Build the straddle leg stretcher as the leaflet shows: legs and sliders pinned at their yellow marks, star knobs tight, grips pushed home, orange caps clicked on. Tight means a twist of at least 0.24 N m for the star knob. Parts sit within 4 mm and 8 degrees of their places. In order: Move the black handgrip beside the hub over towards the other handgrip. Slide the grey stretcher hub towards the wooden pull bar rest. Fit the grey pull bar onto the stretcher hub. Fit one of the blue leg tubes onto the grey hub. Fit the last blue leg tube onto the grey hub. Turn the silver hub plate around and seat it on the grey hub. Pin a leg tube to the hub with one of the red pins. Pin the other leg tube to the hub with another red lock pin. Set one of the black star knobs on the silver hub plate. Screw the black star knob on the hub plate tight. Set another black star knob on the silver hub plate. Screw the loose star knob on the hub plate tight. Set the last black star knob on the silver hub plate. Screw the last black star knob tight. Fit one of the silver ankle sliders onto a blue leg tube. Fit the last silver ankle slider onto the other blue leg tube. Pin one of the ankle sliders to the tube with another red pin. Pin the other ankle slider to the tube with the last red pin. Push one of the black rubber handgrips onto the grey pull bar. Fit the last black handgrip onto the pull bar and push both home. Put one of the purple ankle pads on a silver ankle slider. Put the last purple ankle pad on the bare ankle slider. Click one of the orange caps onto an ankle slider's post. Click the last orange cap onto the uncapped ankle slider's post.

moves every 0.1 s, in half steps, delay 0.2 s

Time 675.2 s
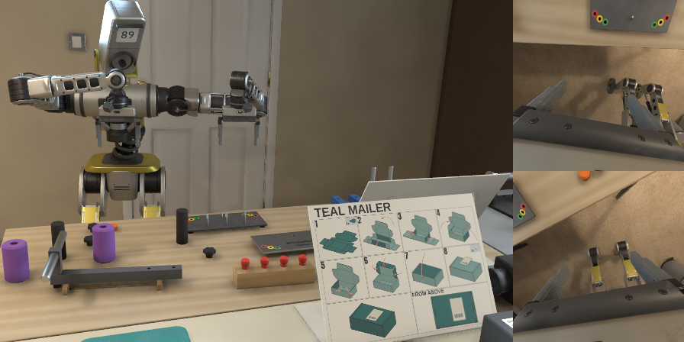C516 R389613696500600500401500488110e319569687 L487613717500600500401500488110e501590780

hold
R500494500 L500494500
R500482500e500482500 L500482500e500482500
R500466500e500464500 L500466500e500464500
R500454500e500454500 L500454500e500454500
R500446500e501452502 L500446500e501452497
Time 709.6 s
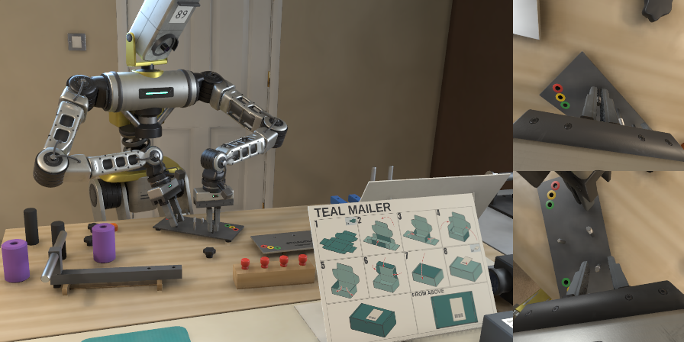C516 R444660648539591488469500405034e363609615 L472661639500600501405500470008e515597696

hold
hold
R500500500
hold
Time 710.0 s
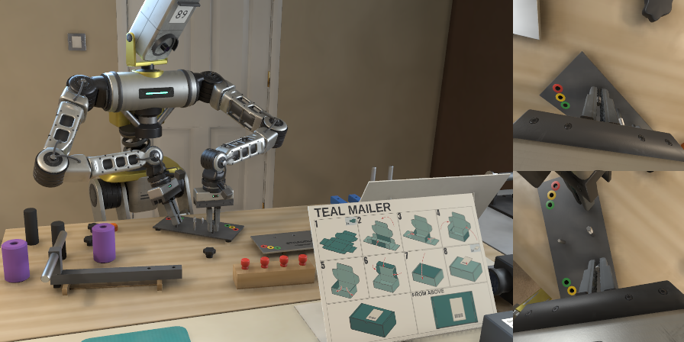C516 R444660648539591488469500405008e363609615 L472661639500600501405500470008e515597696

hold
R501500493500496500500 L504498498501496497500
R501498484500492500500 L506498493501492497500
R501498473500490500500 L508498488499488498500
R501498469500490500500 L506496484499488498500
R500498467500488500500 L506496484501486497500
R499498465500486500500 L505496482501486497500
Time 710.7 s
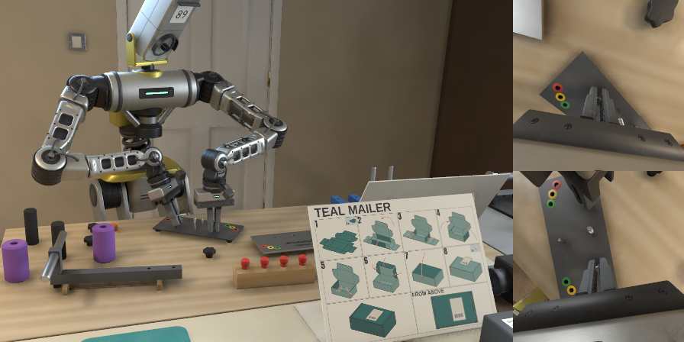C516 R445660645539591490476500403008e360606613 L473661638500600500407500463008e514597695

R500498462500486500500 L507496481499484498500
R501498460500484500500 L507496481499482498500
R503496459500484500500e489470485 L508496479501482497500
R504496456500482500500 L507496477501482497500
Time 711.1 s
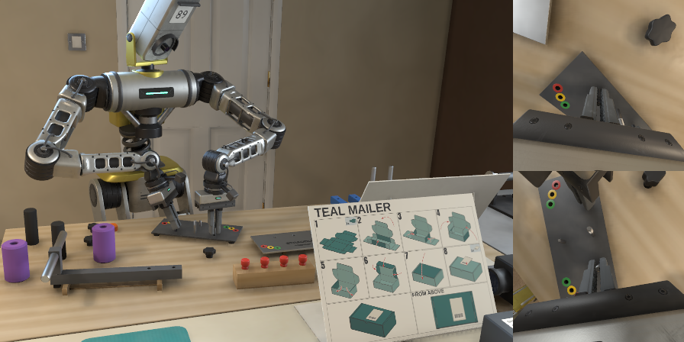C516 R445660639540591494485500401008e358603612 L473661635500600500411500455008e513597694

R504498456500482500500 L508496479501482497500
R504498456499482498500 L506496480499482498500
R506498455499482498500 L506496480499482498500
R506498455500482500500 L507498481501480497500
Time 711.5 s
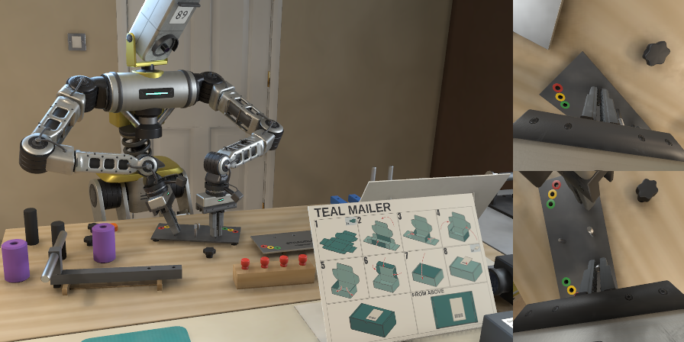C516 R446660630541591501501500400008e355597609 L475661630500600501419500441008e510598691

R507498457500484500500 L507498481502482499500
R507498457500484500500 L507498481501484497500
R508498459498484501500 L507498481501484497500
R509498461498486501500 L506498484501484497500
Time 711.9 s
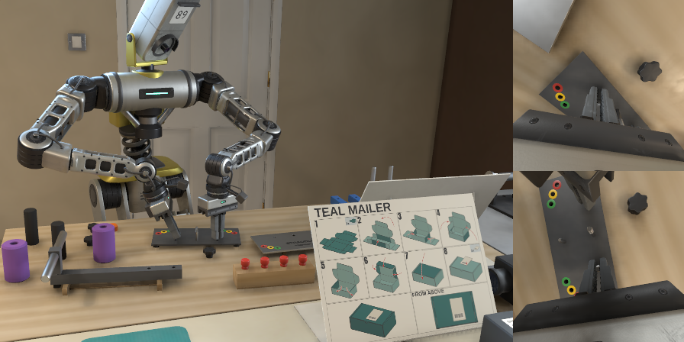C516 R448660622540591506515501401008e356594608 L476661625500600500428500431008e508598689

R507498466500488500500 L507498486502486499500
R507498468500488500500 L505498487502488499500
R507500473500490500500 L506498489501488497500
R505500478500492500500 L505500491501492497500
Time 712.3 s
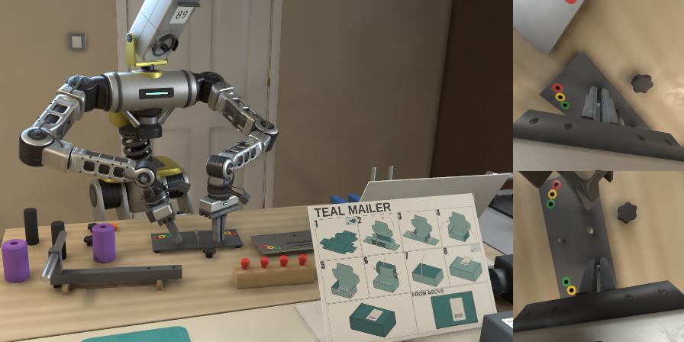C516 R449660615539591511526501403008e358592607 L477661622500600500436500423008e506598687

R502500486 L502500495502496499500
hold
hold
hold
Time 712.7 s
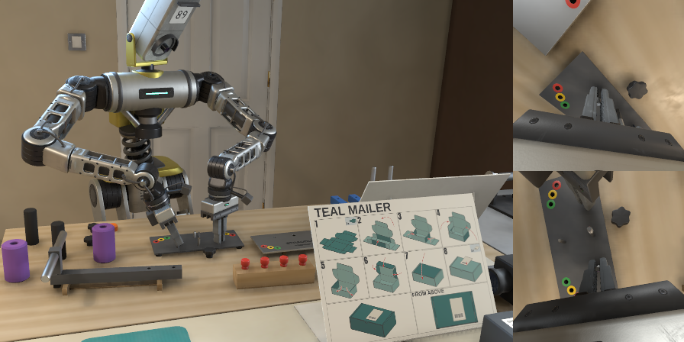C516 R450660612539591513531500405008e359592607 L478661620500600500440500420008e505598686

hold
R502500495500500500522 L502500499501500497522
hold
L500502500502500499500
R500500500
R498496501 L499494503
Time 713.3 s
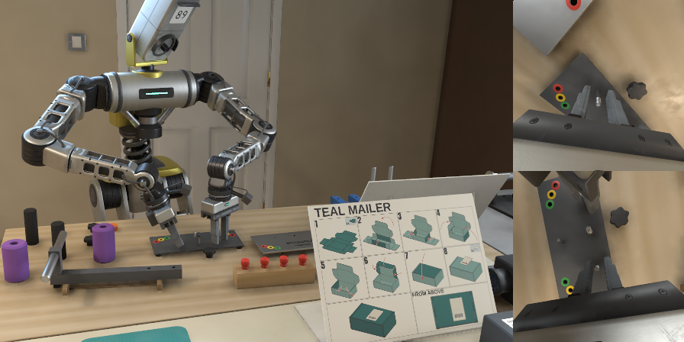C516 R450660611539591513531500405030e359592607 L478661620501600500440501420030e505598686

R497488499 L498486501
R497472497 L500472500
R493456499e490472493 L500456500e512476497
R487444495499502503500 L503440507500502500500e521468503
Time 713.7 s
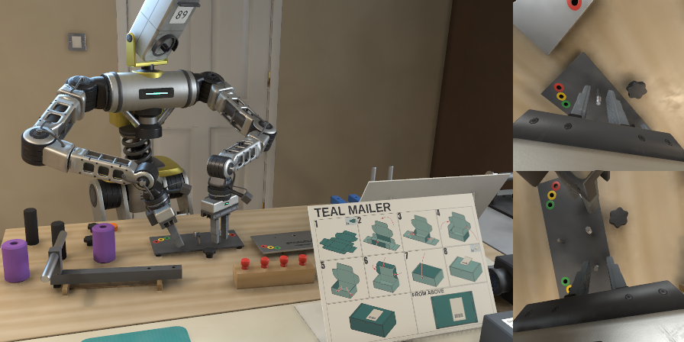C516 R450658611539591513531500405030e358591607 L478659620501600501440501420030e506597686

R480438485498502505500 L512432521500508500500
R464446464498502510500 L527432545500514500500
R444462435498504514500 L543438570500520500500
R428478414498506519510 L552446586501524502500
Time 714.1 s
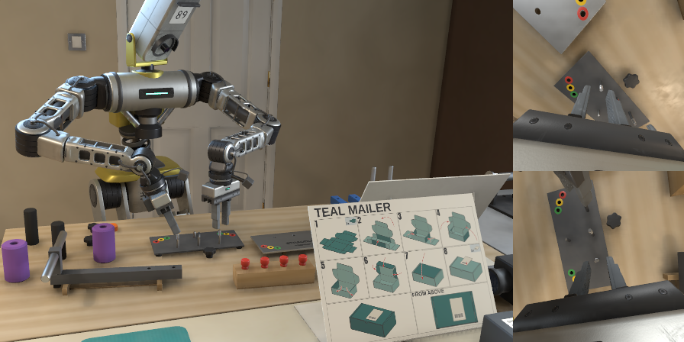C516 R446646608537592511530500405030e354584605 L480646623501600500437501422030e513590689

R421486409496506520500 L556452593501524502500
R423490408496506520512 L557454595502524499500
R424494410496508520500e489478501 L557456595502526499500e549468594
R423494408494508520505 L557458595503526501500
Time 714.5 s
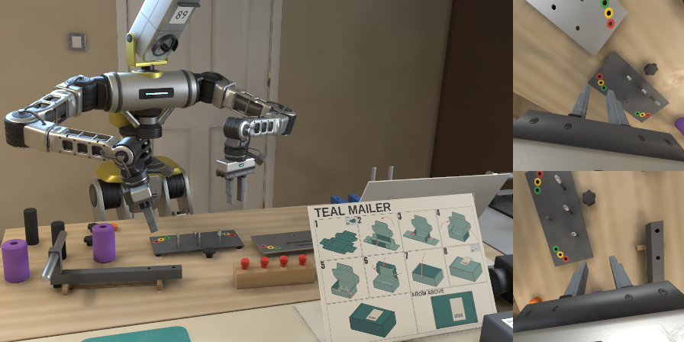C516 R431641590525597508526501403050e348579606 L491635642501600500425500434030e526586708

R423496408494506520500 L557458597503524501500
R424498411496506520500 L557460597503524501500
R428498414496506520500 L557460597503526501500
R442498430494506516500 L554462594500524500500
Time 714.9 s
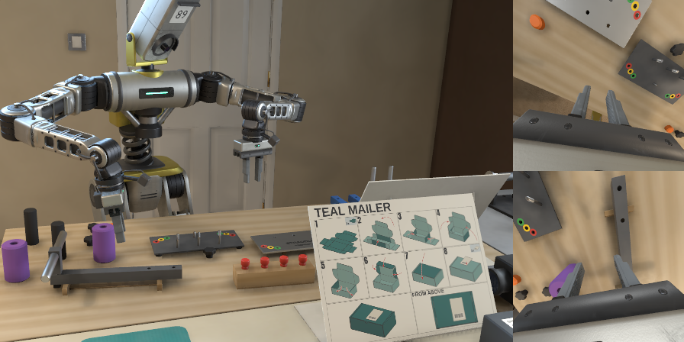C516 R415640570511599503520501402055e348576605 L503625663501600500414501449030e533579731

R461500452494504511500 L552464590500522500500
R478500475 L545472574503520501500
R493500490 L531480549503514501500
L517490527
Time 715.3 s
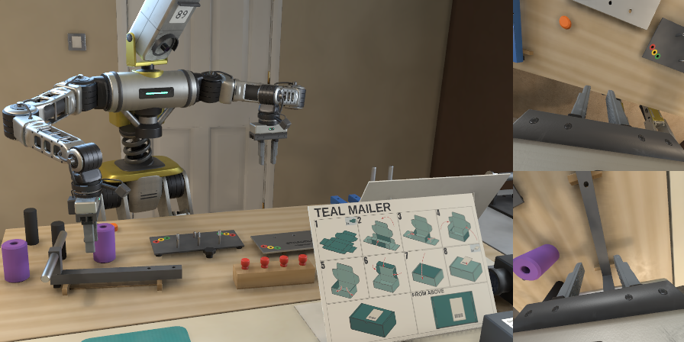C516 R404640558501600501517500401055e350576605 L513618681501600499407501463030e533574749

L507496510500502500500
L501500502
hold
hold
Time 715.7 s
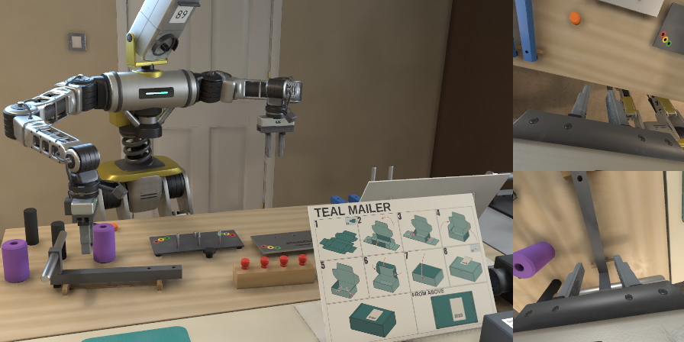C516 R403640556501600500517500401055e350576605 L517615688501600500405500469030e531572758

R500508500501500502500
R500518500
R501536502
R503548501e507512501
R502558499
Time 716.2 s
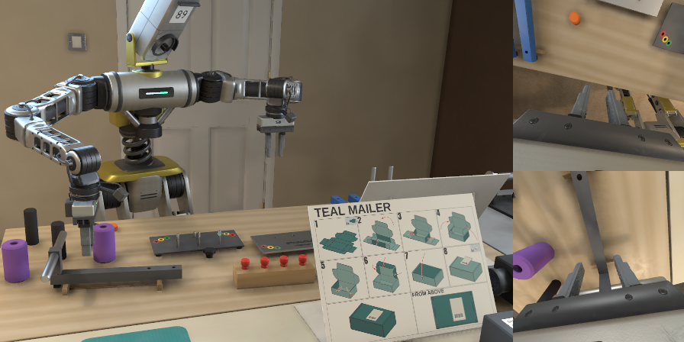C516 R403642556500600500517500401055e351577605 L517615688501600500405501469030e531572757

R502560499
R500560500
R498552501
R500538500
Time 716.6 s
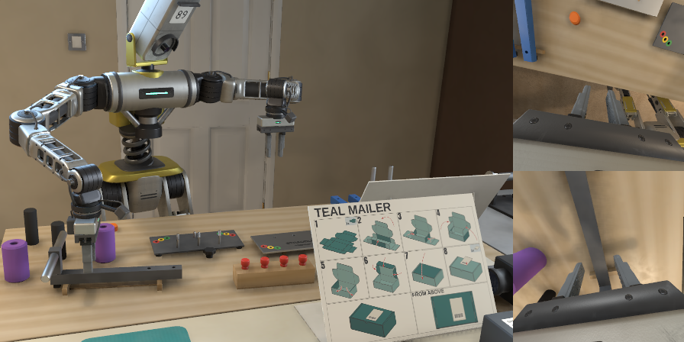C516 R404655556500600500517500401055e354582605 L517615688501600500405501469030e531572757

R500524500
R500510500
hold
hold
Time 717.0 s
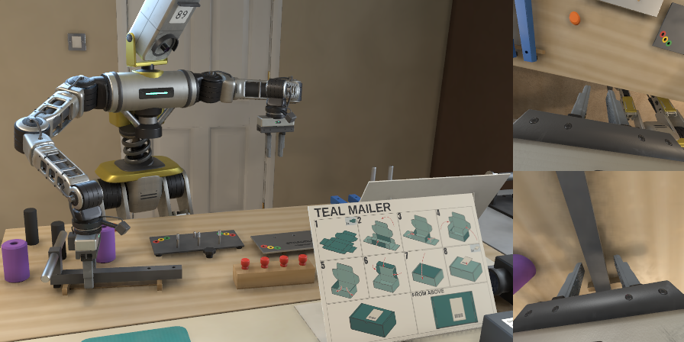C516 R403663556500600500517500401055e356585605 L517615688501600500405501469030e531572757

R500500500500502500460
R500500500500502500460
R500500500500500500460
hold
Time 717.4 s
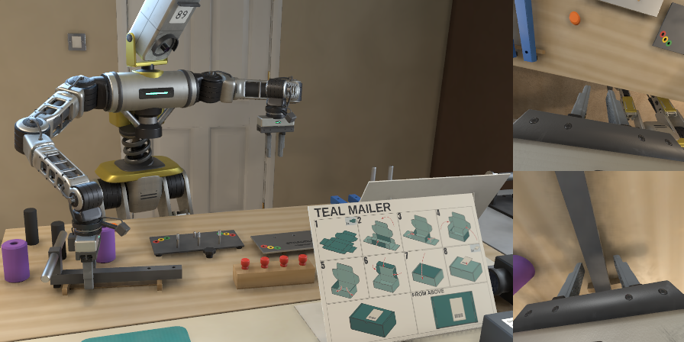C516 R404663556500600500516500401027e356585605 L517615688501600500405501469030e531572757

hold
hold
R500490500
R500476500
R502450499
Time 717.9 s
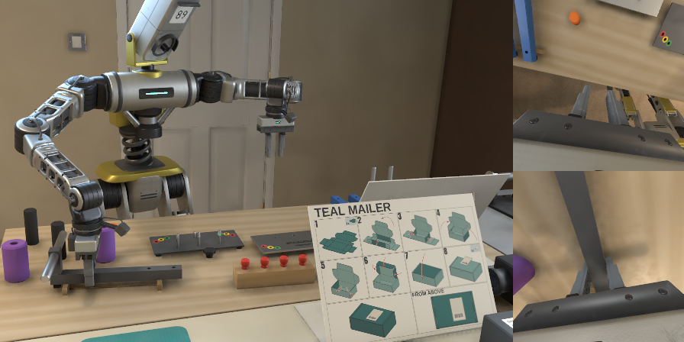C516 R404662556500600500516500401026e356585605 L517615688501600500405501469030e531572757

R503428503
R514412520e477458497
R525410541e479456497
R538422564
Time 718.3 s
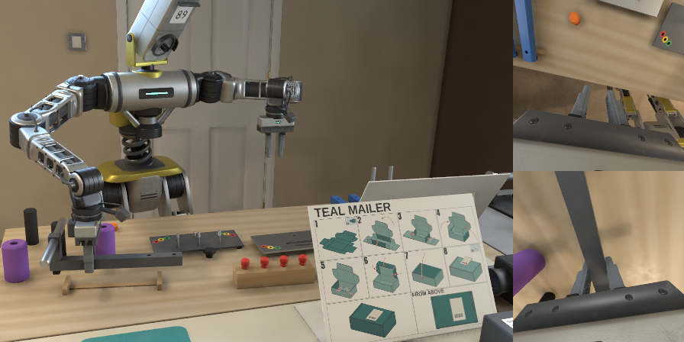C516 R405649558500600500516500401026e352579605 L517615688501600500405501469030e531572757

R547442580500502500500
R553458588500508500500
R558470592502518499500
R558478594502530499500
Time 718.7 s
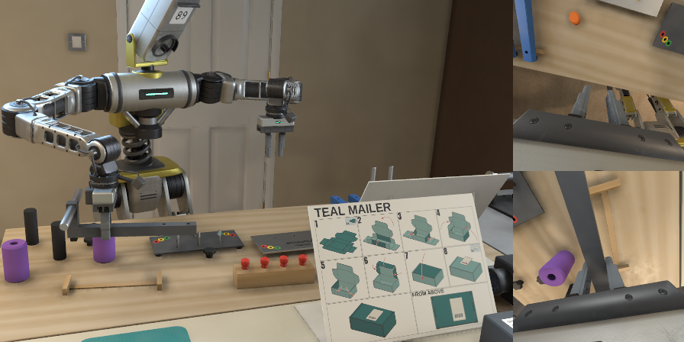C516 R414636574499600499513499401026e349574605 L517615688501600500405501469030e531572757

R558484594502542499500e528494494
R559490596502546499500e534494493
R559494596501546497500
R559498596501546497500
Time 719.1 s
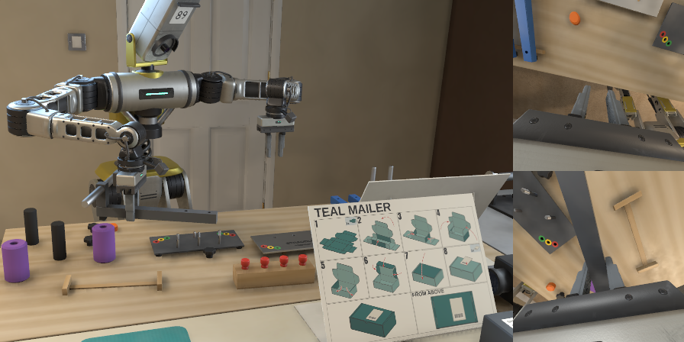C516 R424633591499600499489499401026e353573604 L517615688501600500405501469030e531572757

R559500596502546499500
R557504597502544499500
R557504595502544499500
R556506593499546498500e576510507
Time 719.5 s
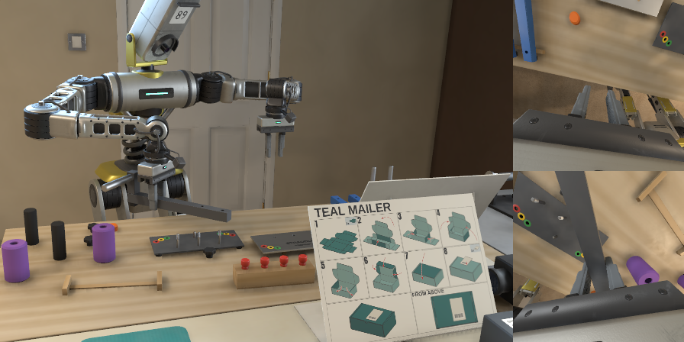C516 R438633615499600500451499413026e368575603 L517615688501600500405501469030e531572757

R558510594499546498500e580510512
R557514595502546499500e583518519
R556514593502546499500e584520525
R557516591501546497500e583524532
